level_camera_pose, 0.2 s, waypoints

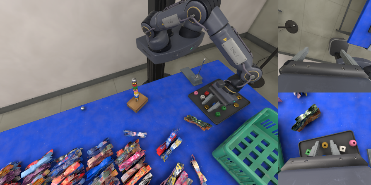R 303 585 328, -47 87 -17, -34 0 94, 36. L 746 284 783, 0 100 0, -86 0 -51, 110. Base. Camera 607, -6 80 59, 100 8 0
R576646332453587483466500594036 L686571446500600500414500449110 B500500500

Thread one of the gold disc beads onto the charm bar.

R576646332453587483466500594018
